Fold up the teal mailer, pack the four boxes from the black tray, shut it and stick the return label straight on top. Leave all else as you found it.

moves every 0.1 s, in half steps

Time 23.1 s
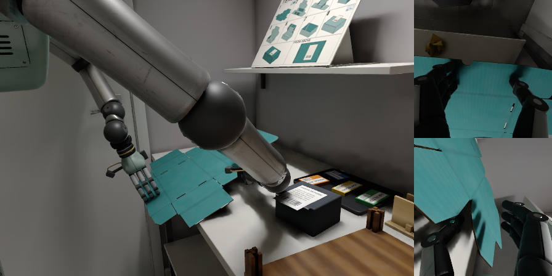C515 R524582464476514596496401514070t500455645i523543647m500543647r477543647e500519346 L441605474533594510461504592101t500560645i523441646m500442646r477442646e381491521

R479492542500494500500 L519452507503500489500t500499499
R493492510 L538434510505500480500
L556440507505500476500
R499496496 L569452507507498473500t500501500
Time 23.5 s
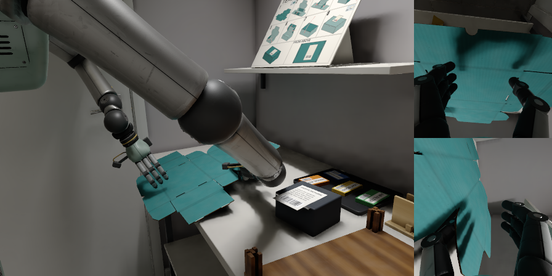C515 R522581470473514595496401514070t500455645i523543647m500543647r477543647e500519352 L452592477547587513461507592099t500559644i523441646m500442646r477442646e377487522

L574468505508498471500
L572484504507498469500e529522492
L564498498507498469500e535536485
L552514493507498469500e526560476
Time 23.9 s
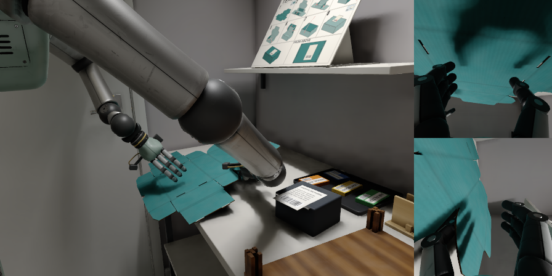C515 R522581470473514595496401514070t500455645i523543647m500543647r477543647e500519352 L467590477565574519461511592101t500560645i523441646m500442646r477442646e382491520

L536538487508498471500e520582463
L519546488509498474500e514582456
Rt500501500 L506538492505498482500e504562463
L497534497504498491500t500499501e500538477
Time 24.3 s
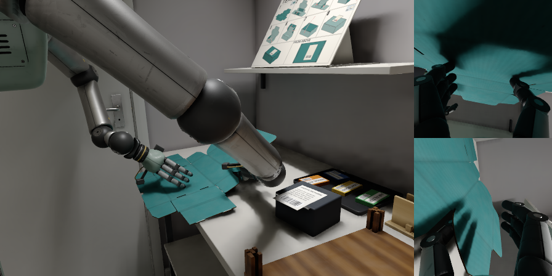C515 R521581470473514595496401514072t500453645i523543647m500543647r477543647e500519352 L471595476576561522462514591101t500561644i523441645m500442646r477442646e383506513

hold
Rt500504500 Lt500498501i500501502
Rt500505500 L497522497
Li500502502
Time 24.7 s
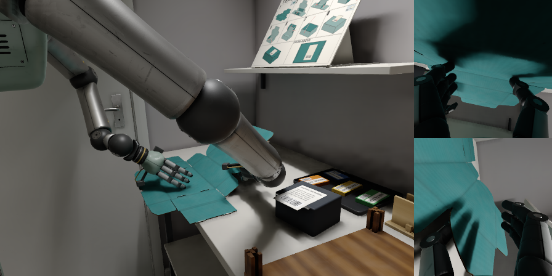C515 R522581470473514595496401514072t500453645i523543647m500543647r477543647e499519352 L471596477577560522462515591101t500560645i523441646m500442646r477442646e383507513

R493490498502496493500t500506500 Li500502502
R482478495505488482500
R473472493509484474500t500507500 Lt500498500
R469474488511484472500 Li500503502
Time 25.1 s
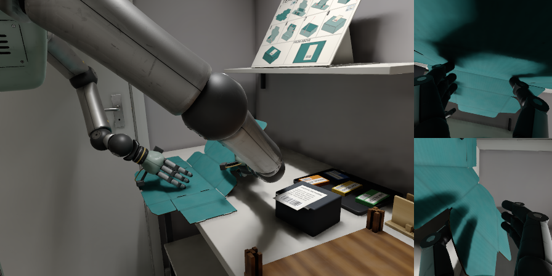C515 R517577469468514594480402508071t500454645i523543647m500543647r477543647e502517349 L471596477577560522462515591101t500560645i523441646m500442646r477442646e383507513

R469476486510484470500t500507500
R469478486512486469500
R468482484512486471500 Li500503502
R468484482510484470500e521476486 Lt500497501i500504502
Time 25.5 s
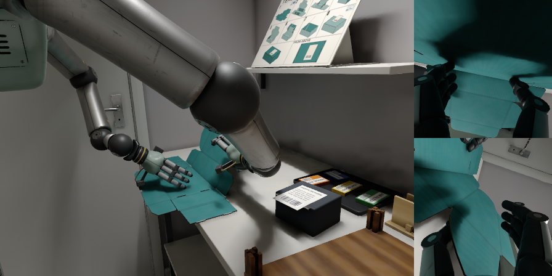C515 R510572466461515591458409497069t500456645i523543647m500543647r477543647e506513344 L471596477577560522462515591101t500560645i523441646m500442646r477442646e383507513

R466488483509484468500e521472488
R464494483507484469500
R464500483506486469500
R463506482506486469500 Li500505502
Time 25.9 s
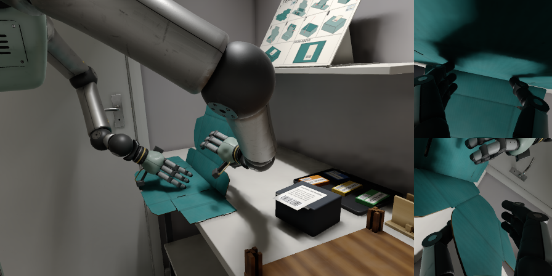C515 R503571462455520587438423486067t500458645i523543647m500543647r477543647e510507341 L471596477577560522462515591101t500560645i523441646m500442646r477442646e383507513

R463512480507486469500t500502499
R461516482507488467500
R463516482507492467500t500501500 Li500506502
R468520482507492467500t500499500
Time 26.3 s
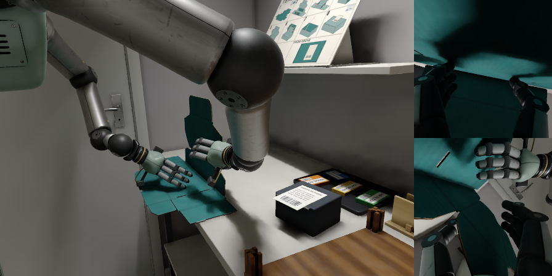C515 R495575458455527585422442476067t500458644i523543647m500543647r477543647e512504338 L471596477577560522462515591101t500560645i523441647m500442646r477442646e383507513

R470524482505490467500
R470524484507488467500
R473526485507488469500 Lt500496501i500506502
R475528486506488469500t500500501e505490511
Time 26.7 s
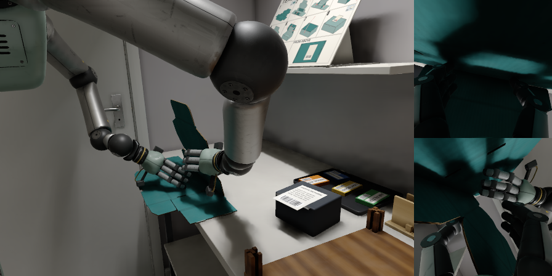C515 R489579456455533583413463467069t500456644i523543647m500543647r477543647e513502338 L471596476577560522462515591101t500560645i523441647m500442646r477442646e383507513

R480528487506488469500e506488513
R482526487507488467500
R481524485507488469500 Li500507501
R482522487510486470500t500502500
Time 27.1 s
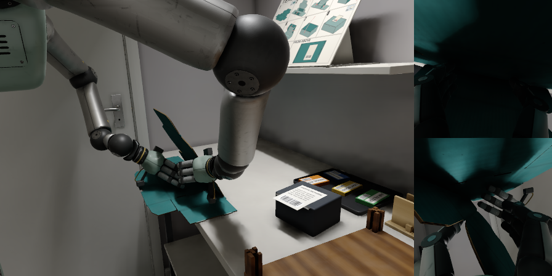C515 R484585452457540581410490457070t500454645i523543647m500543647r477543647e514500340 L471596476577560522462515591101t500560645i523441646m500442646r477442646e383507513

R481524485512486471500
R485524486514486471500 Lt500495500
R491518492 Li500508502
R504500501498502509500
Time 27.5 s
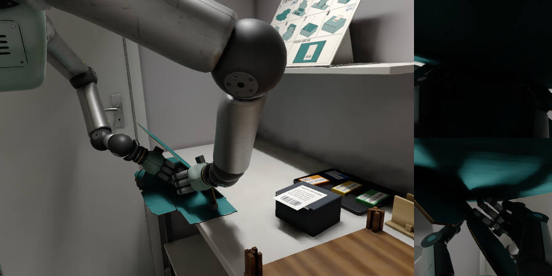C515 R482589450457541580414507450070t500455645i523543647m500543647r477543647e514501341 L471596476577560522462515591101t500560645i523441646m500442646r477442646e383507513

R513484509491510526500t500503499
R518480513486514529500 Lt500495501
R521480515484516530500
R521484515484516530500t500501500 Li500509503
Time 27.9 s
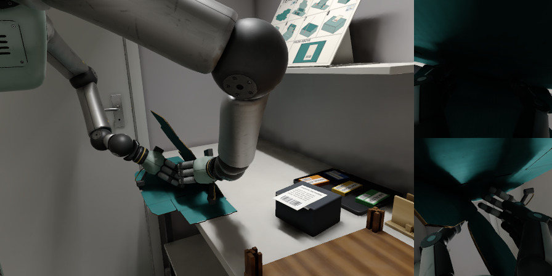C515 R486585453457539581410483460068t500457644i523543647m500543647r477543647e514501340 L471596477577560522462515591101t500560644i523441646m500442646r477442646e383507513

R521488515484514530500 Lt500494501
R523490514484514530500
R523492514484514530500 Li500510502
R523494514484514530500t500500501e499500511
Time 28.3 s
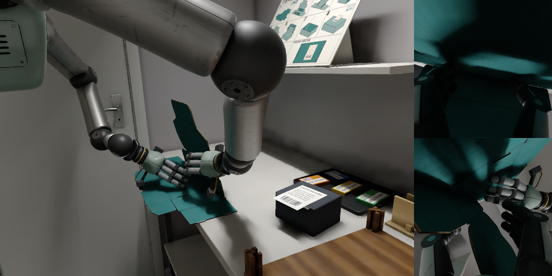C515 R491583457456540581413459473069t500456645i523543647m500543647r477543647e513502340 L471596476577560522462515591101t500560645i523441647m500442646r477442646e383507513

R521494515484514530500e500502513 Li500510502
R523494514484514530500e496504509
R522496512484516530500e496506507 Lt500494502
R524498512486516529500t500500499 Li500510502
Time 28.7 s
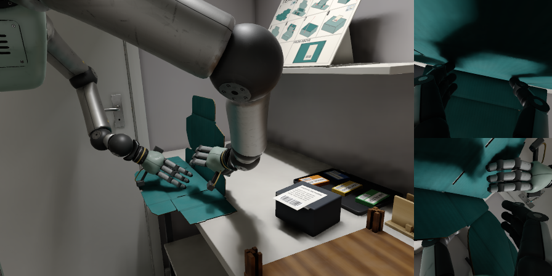C515 R496582460457540581423438489069t500456645i523543647m500543647r477543647e513502342 L471596476577560522462515591100t500560645i523441647m500442646r477442646e383507513

R522502512488516529500
R522502512485518527500
R521504508485520527500
R523506506487520527500 Lt500494501
